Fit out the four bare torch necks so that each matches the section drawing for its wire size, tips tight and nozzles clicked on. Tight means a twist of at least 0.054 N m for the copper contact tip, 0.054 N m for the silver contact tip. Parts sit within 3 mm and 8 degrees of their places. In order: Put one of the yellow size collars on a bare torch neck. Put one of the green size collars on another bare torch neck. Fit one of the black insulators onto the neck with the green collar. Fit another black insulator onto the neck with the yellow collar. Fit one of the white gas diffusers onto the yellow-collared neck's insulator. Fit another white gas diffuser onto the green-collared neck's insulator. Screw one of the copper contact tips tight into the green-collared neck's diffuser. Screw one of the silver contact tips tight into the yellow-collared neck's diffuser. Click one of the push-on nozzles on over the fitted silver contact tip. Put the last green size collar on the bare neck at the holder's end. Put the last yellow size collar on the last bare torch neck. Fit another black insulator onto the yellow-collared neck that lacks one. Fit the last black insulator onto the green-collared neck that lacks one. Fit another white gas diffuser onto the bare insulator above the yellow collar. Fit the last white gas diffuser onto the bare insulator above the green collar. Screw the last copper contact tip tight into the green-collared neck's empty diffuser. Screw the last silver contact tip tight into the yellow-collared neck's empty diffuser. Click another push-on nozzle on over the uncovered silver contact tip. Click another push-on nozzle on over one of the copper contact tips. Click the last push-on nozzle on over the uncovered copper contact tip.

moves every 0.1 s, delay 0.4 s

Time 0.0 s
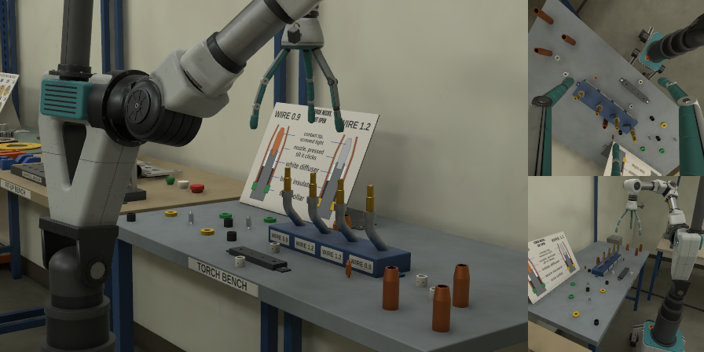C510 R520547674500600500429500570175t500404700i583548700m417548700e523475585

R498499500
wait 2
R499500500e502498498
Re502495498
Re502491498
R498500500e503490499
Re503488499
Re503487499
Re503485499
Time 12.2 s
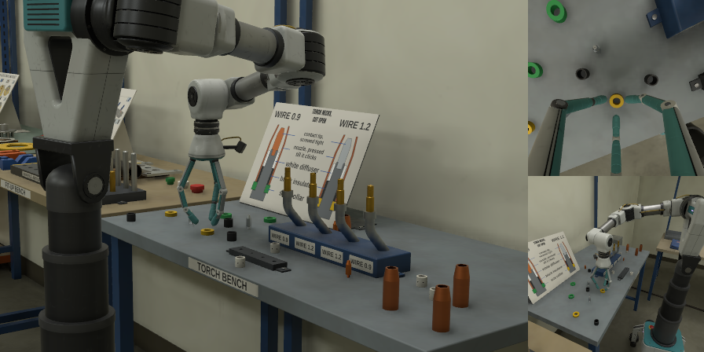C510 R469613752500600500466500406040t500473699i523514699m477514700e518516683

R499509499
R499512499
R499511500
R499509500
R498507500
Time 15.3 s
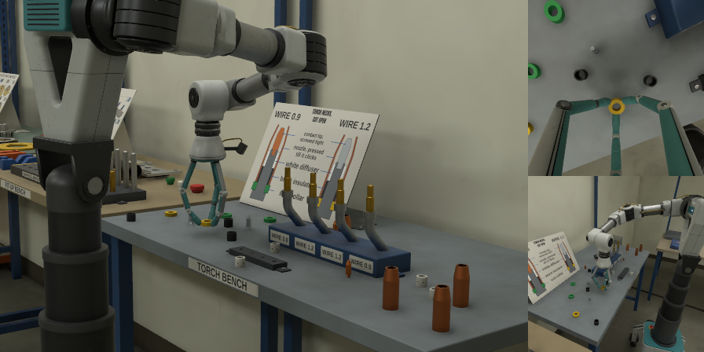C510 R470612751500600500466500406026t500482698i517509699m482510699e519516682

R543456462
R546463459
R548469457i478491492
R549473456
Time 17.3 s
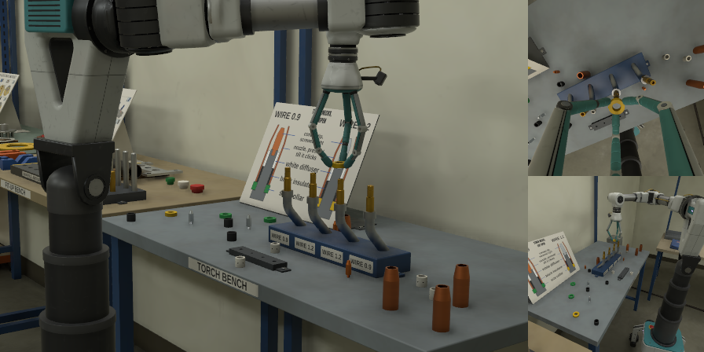C510 R541570690500600500466500406026t500482699i517510699m482510699e548491602

hold
hold
hold
R500504501
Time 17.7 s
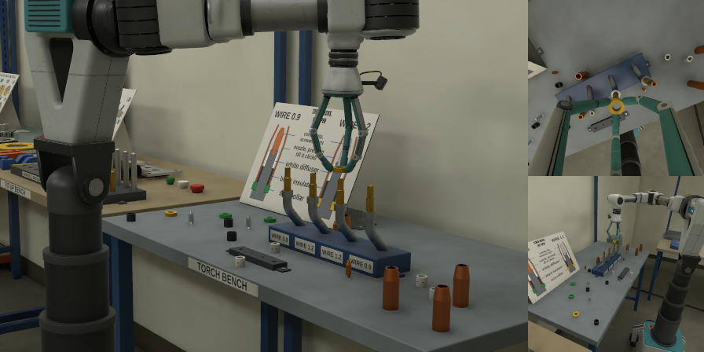C510 R542571690500600500466500406026t500482699i517510699m482510699e548492602

R500510502
R500515502
R499516501
R498517500
R498517500
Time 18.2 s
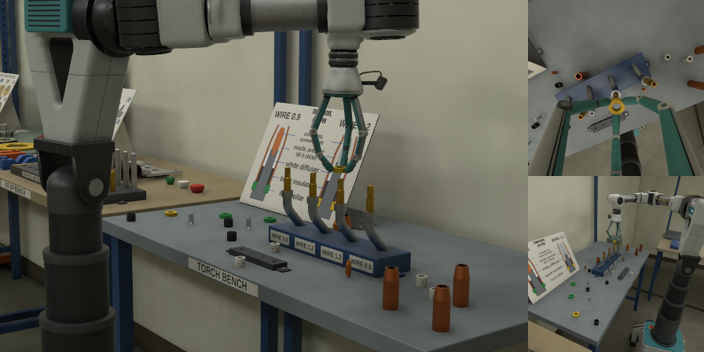C510 R542572690500600500466500406026t500482699i517510699m482511699e548492602

R499517500
R499517500
R498517500
R498516500
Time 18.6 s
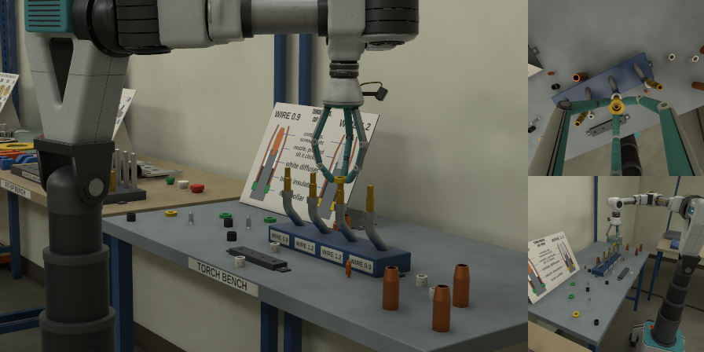C510 R542578691500600500466500406026t500482699i517510699m482511699e548495603

R499513500
R499508500t500509497i483493494m518492494
Rt500503499i494498498m506497498
Rt500499500i501500500m499500500
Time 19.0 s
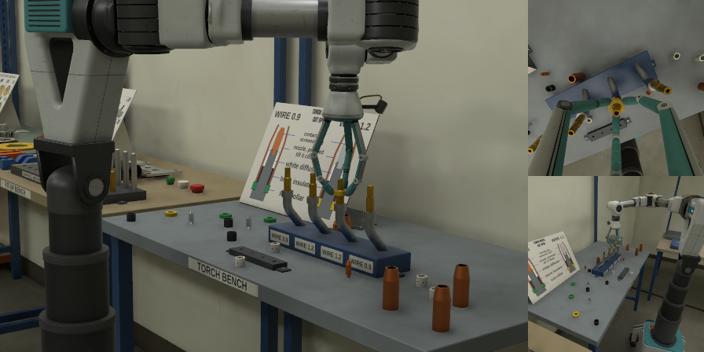C510 R542584691500600500466500406026t500482699i517510699m482511699e549497603

Rt500499500i501500500m499501500
R498499500t500498500i501501500m499501500
Rt500498500i502501500m499501500
Rt500495500i504502500m497502500
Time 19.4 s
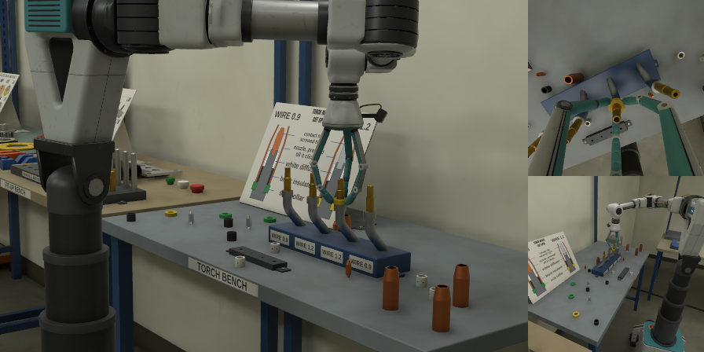C510 R542588691500600500466500406027t500482699i517510699m482511699e549499604

Rt500495500
hold
Rt500498501
hold
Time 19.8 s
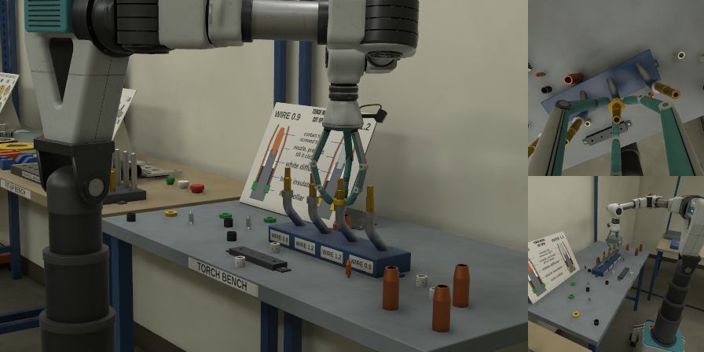C510 R542588691500600500466500406032t500480699i519512699m479512700e549499604

Rm500499500
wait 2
R499491500t500499500i501500500m500501500
R498481500m500501500e499491497
R498464502e500485497
R496451505e500482499
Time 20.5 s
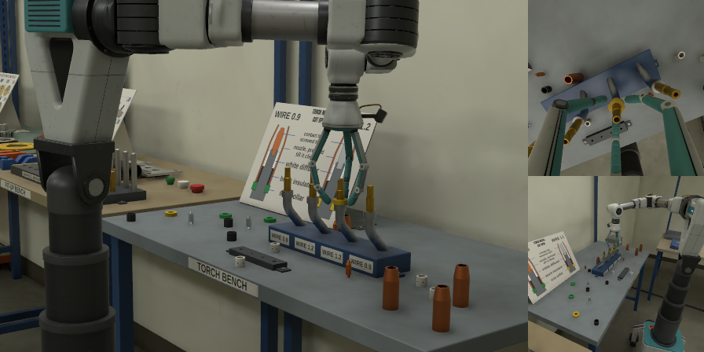C510 R542588691500600500466500406040t500474700i523513699m477513700e549499604

R493445513e500480509
R490445524
R485458538
R480475549
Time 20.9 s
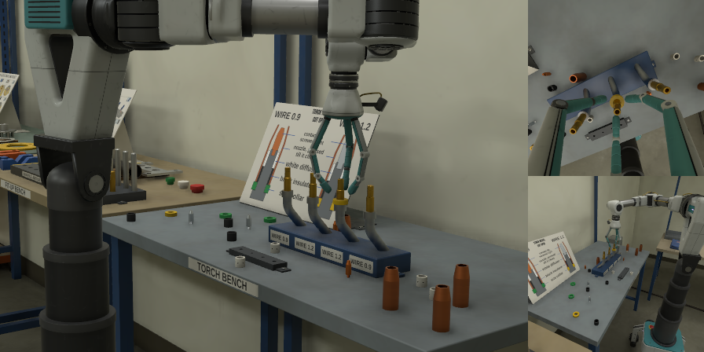C510 R542580691500600500466500406041t500473700i523513699m477514700e548496603

R477495558
R475512563
R475525564
R475531563
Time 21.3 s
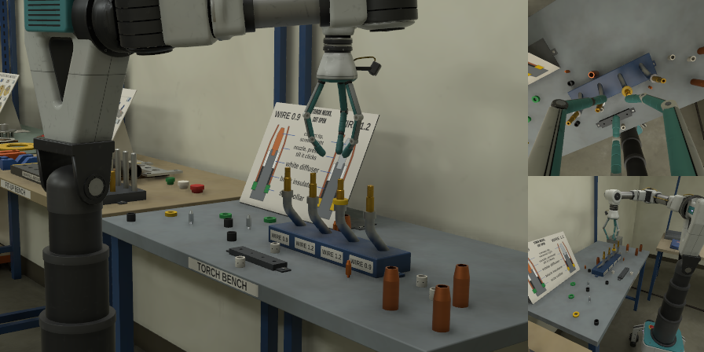C510 R539563701500600500466500406041t500473700i523513699m477514700e549489610

R476535561
R476536560
R476536560e476519558
R476536560
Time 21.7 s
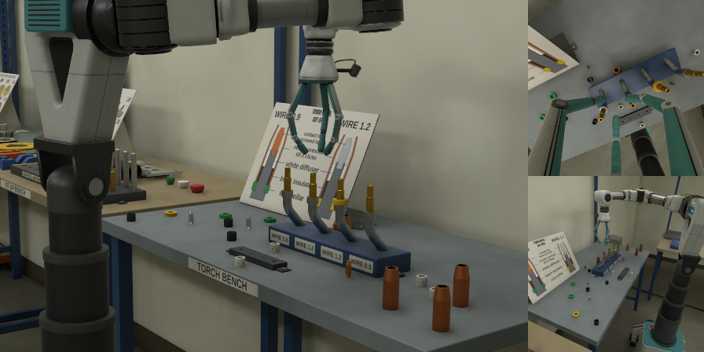C510 R530568723500600499466499406041t500473700i523513699m477514700e547490633

R476536561
R476537561
R477538560
R477538559
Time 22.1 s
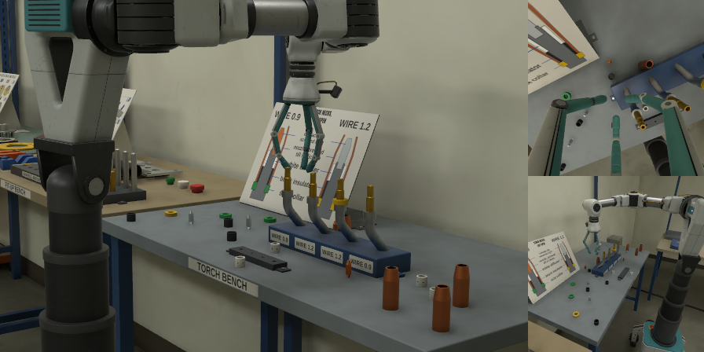C510 R522581744499600499466499406041t500473700i523513699m477514700e540496656

R479536555
R481535549
R485531539
R488528529
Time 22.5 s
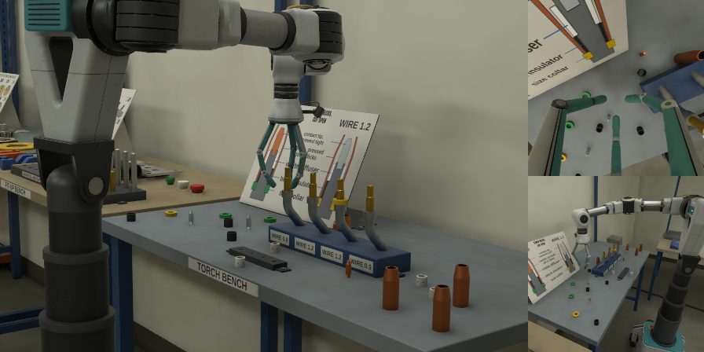C510 R514595766499600499466499406041t500473700i523513699m477514700e525505677

R493521518
R496516508
R499508502
R500504499
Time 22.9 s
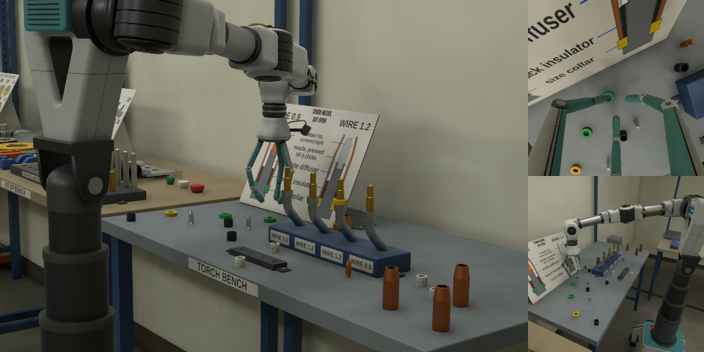C510 R508607783499600499466499406041t500473700i523513699m477514700e503515695

hold
hold
hold
hold
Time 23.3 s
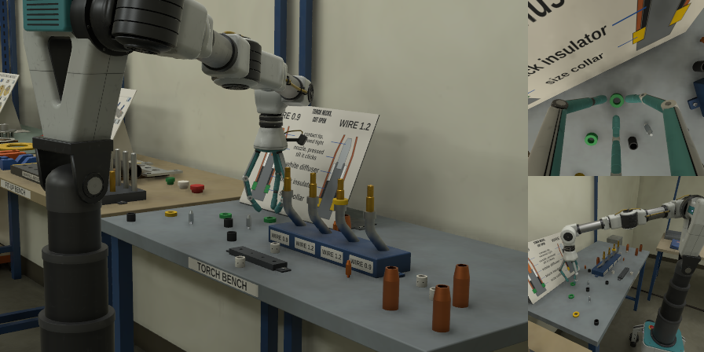C510 R507613787499600500466500406041t500473700i523513699m477514700e487519702

R498498497
hold
hold
hold
R498499498
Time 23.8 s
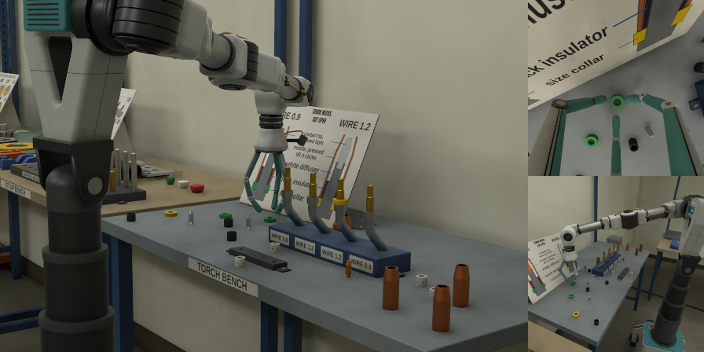C510 R507613787500600500466500406041t500473700i523513699m477514700e485520702

R498503497
R497509495
R497512494e495512499
R498511495e491514499
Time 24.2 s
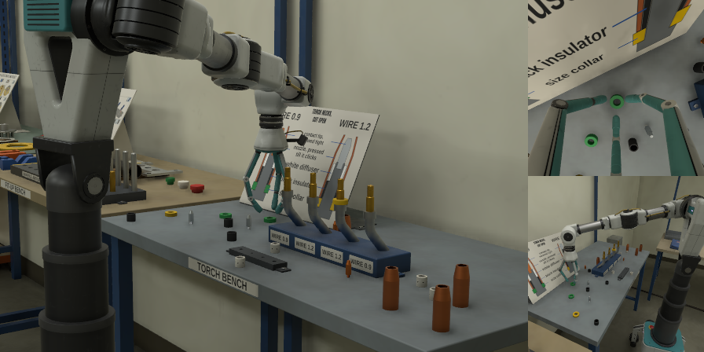C510 R507613787500600500466500406041t500473700i523513699m477514700e486520702

R497506498e491515498
R496503498e499513496
R498502497e505510495
hold
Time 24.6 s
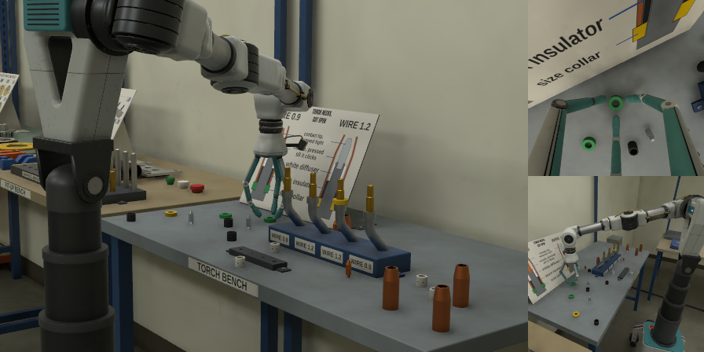C510 R507617786500600500466500406041t500473700i523513699m477514700e486521702

hold
hold
Rt500504500i497499500m503498500
Rt500506500i496498500m505497500
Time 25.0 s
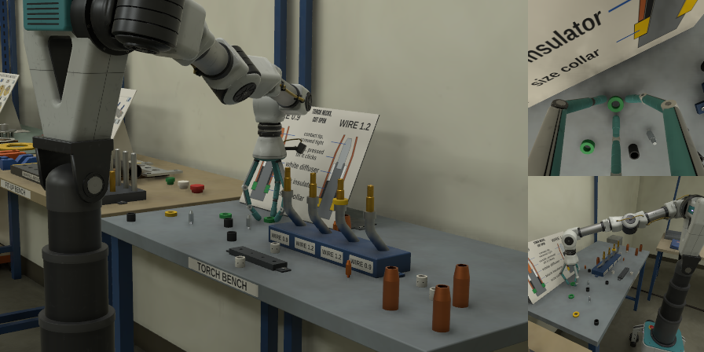C510 R507619786501600500466500406041t500473700i523513699m477514700e484525701

Rt500506500i496498500
Rt500506500i496498500m505497500
Rt500506500i496498500m505497500
Rt500501500i496497500m501499500
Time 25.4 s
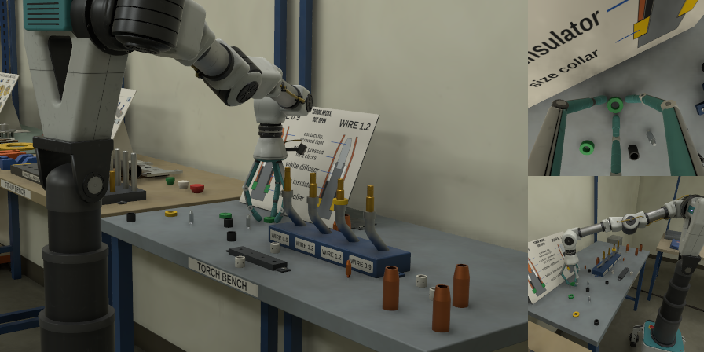C510 R507619786500600500466500406038t500475700i522513699m478513700e485526701

Rt500505498i494496498m506496498
Rt500512496i487492495m514491495
Rt500516494i482490493m519489492
Rt500512496i486492495m516491494
hold
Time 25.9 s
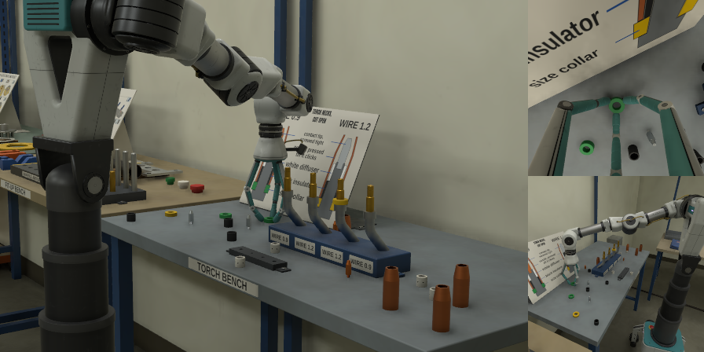C510 R507619786500600500466500406028t500481700i519511700m482511700e485526700

Ri486491495
Rm515490494
hold
Ri484491494m516490494
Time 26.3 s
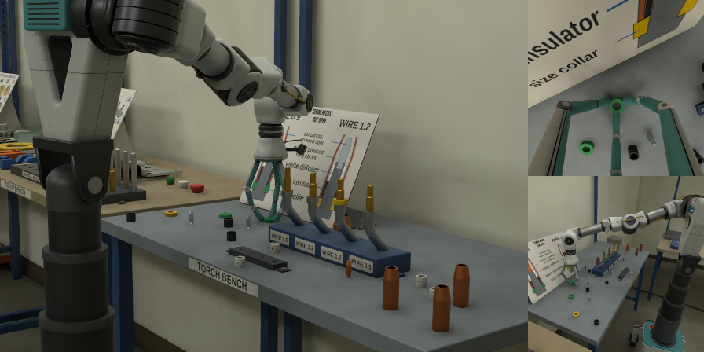C510 R507619786500600500466500406026t500482699i517511699m483510700e485526700

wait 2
Rt500512496
R499492497e512486501
R500485495m516489494
R501477489
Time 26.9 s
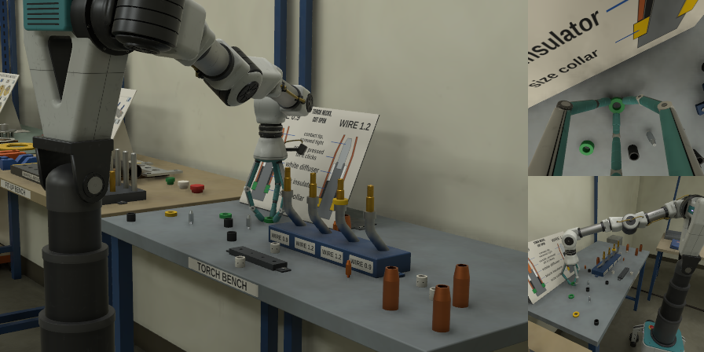C510 R507619786500600500466500406026t500482699i518510699m483510700e485526700

R501475481e550456484
R500474475t500514496i481489493m519488492e547464480
R501467467t500515495i480489492m521488491e550464472
R504459457t500516495i479488492m521487491
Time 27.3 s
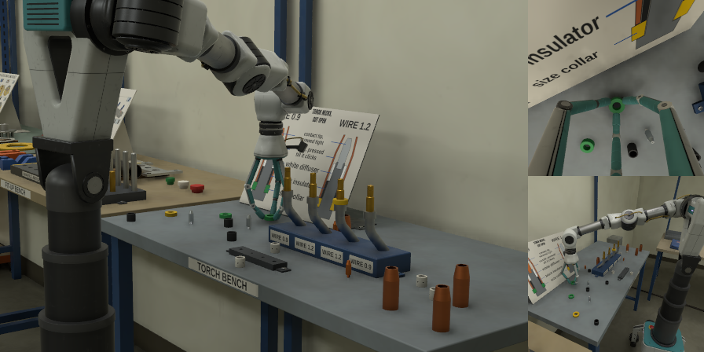C510 R507616785500600500466500406026t500482699i518510699m483510700e489521700

R505453448
R505452443
R505452443
R506453443
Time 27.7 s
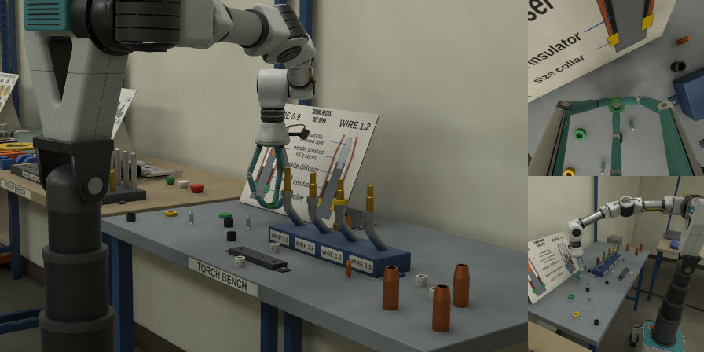C510 R508607776501600501466501406025t500482699i517510699m484510699e508504693

R506455443
R506456444
R505461448
R505467453
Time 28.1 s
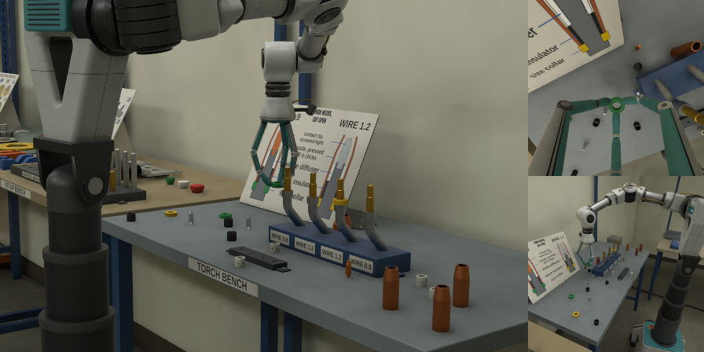C510 R511590757501600502466502406025t500482699i517510699m484510699e525485677

R504476460
R503483468
R501493478
R500502488
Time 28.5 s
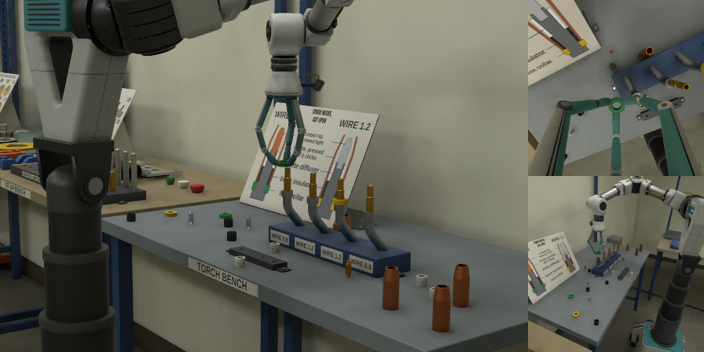C510 R514574738501600502466502406025t500482699i517510699m484510699e535471658

R499506495
hold
hold
hold
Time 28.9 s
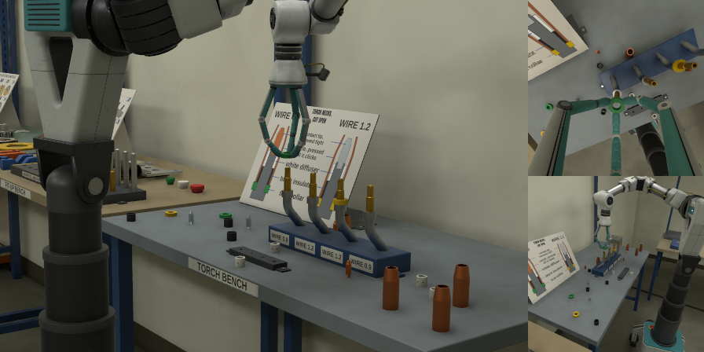C510 R515569727500600501466501406025t500482699i517510699m484510699e538466646

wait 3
R498504502498500500500
R498510504497500500500e497504512
R498515504
R499516503
